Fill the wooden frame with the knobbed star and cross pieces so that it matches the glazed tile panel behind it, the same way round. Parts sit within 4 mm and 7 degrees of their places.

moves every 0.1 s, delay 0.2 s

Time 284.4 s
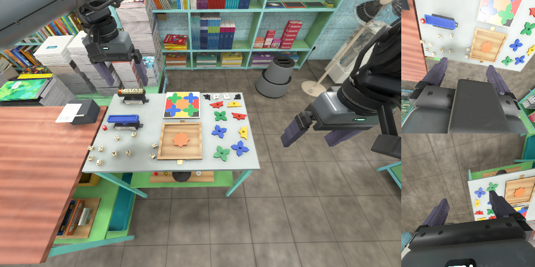C559 R563577289500600500400500499094e609505228 L446577341500600500600500501094e437517265

hold
B500500503
B500501510
B501501519
B501502528
B501502537
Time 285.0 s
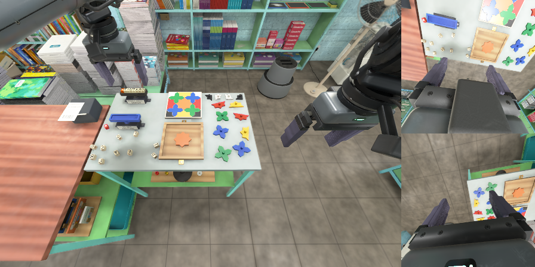C558 R562573293500600500400500498094e610502233 L445573344500600500600500503094e438513269

B501503546
B502503553
B502503560
B502504565
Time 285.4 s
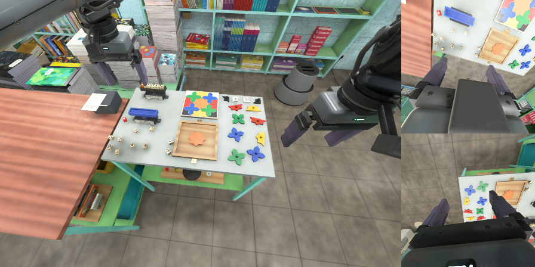C558 R557574293500600500400500495094e606502235 L438574340500600500600500506094e432514264

B502505570
B502505574
B502504577
B502504578
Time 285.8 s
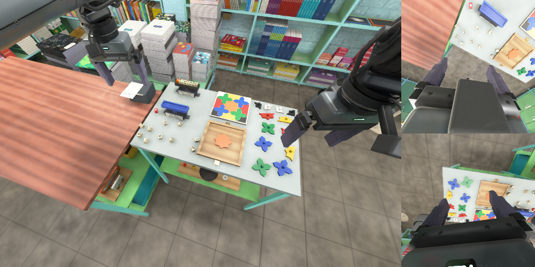C557 R551574298500600500400500492094e602503241 L431574342500600500600500508094e427514266

B502505579
B502505578
B502505575
B502504572
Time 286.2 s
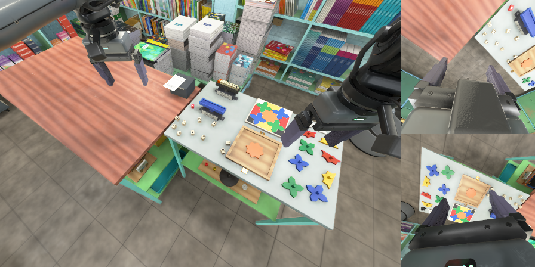C558 R552575298500600500400500493094e602503241 L432574344500600500600500507094e428514268

B502504568
B502504563
B502503556
B502503549
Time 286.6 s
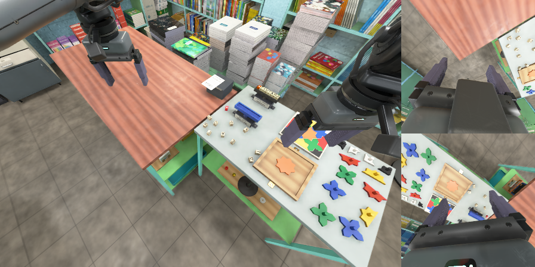C558 R556575293500600500400500494094e606504236 L437575339500600500600500506094e432515263

B501502542
B501502533
B501502524
B501501515
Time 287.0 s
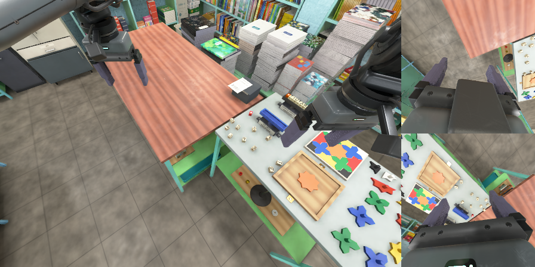C558 R565574291500600500400500496094e614502232 L447574340500600500600500504094e440514264

hold
hold
hold
hold
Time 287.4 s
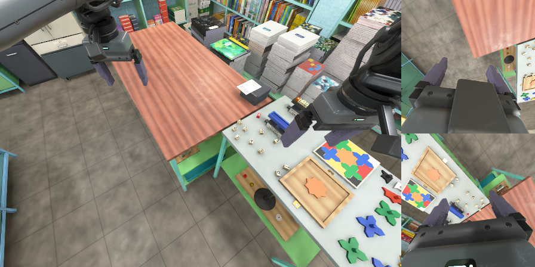C557 R559574296500600500400500497094e606503236 L441574346500600500600500503094e433514270

hold
R502500500500498500460
R505501499500496500460
R513504497500492500460e506500490
R523507494500488500500e508499482
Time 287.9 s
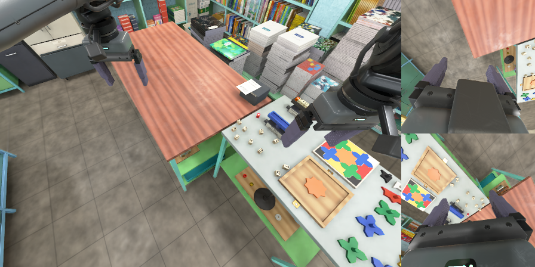C557 R559574296500600500400500495094e607503236 L441574346500600500600500503094e433514270

R534509492500486500500e514503478
R542511490500485500460e515504474
R548512489500485500464e516506473
R549513489500485499500e514506473
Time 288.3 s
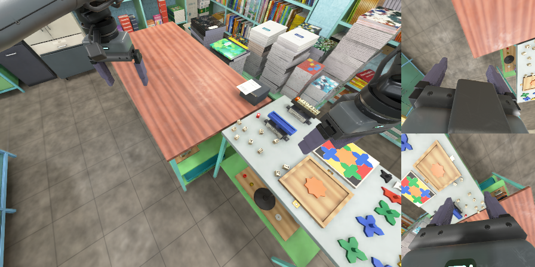C557 R571578293499600500403499476057e613504226 L441574346500600500600500503094e433514270

R549514489500484499500e511505474
R550514488500484499500e512508477
R550514488500485499500e508505478
R550515489500485499500e502501480
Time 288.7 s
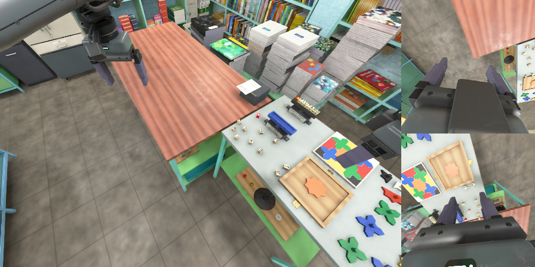C557 R593584288499600500411499454039e619507215 L441574346500600500600500503094e433514270

R551514489500485499500e503502483
R550514489500485499500e506505487
R550516489500485499500e506506490
R550517489500484499500e505506493
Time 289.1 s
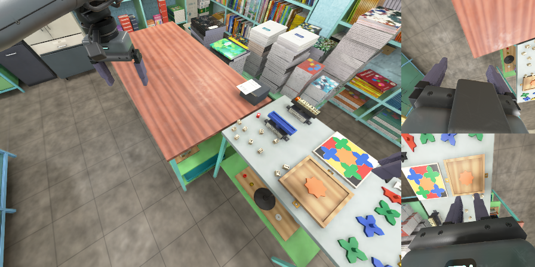C557 R613590284499600500423499436028e621509209 L441574346500600500600500503094e433514270

R550516489500484499500e504505495
R550516489500485499500e505506498
R550517489500485499500e509510500
R549518489500485499500e508510503
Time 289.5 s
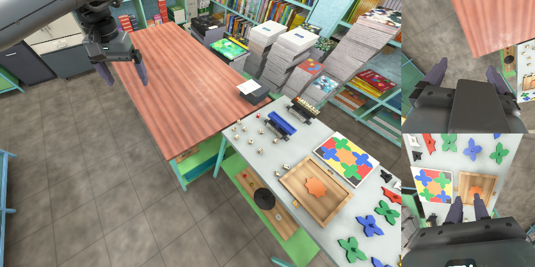C557 R637598278499600500443499418028e624512206 L441574346500600500600500503094e433514270

R549519489500485499500e506507506
R549519489500485499500
R548520490500484499500
R547521490500484499500
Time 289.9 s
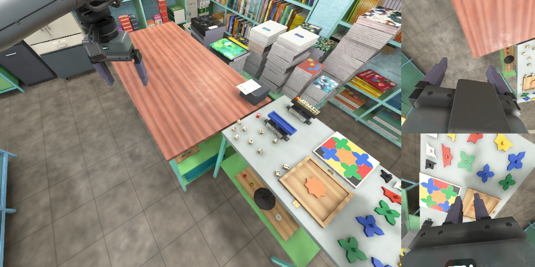C557 R659606274499600500464499407028e628516209 L441574346500600500600500503094e433514270

R547522490501485499500
R547523490501485499500
R546525490500485499500
R546527490500485499500
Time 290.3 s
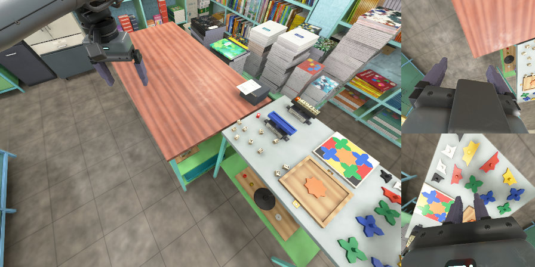C557 R680617269499600500487500401028e632523216 L441574346500600500600500503094e433514270

R544529491500484499500
R542531492500484499500
R539532493501485500500
R534533494501485500500
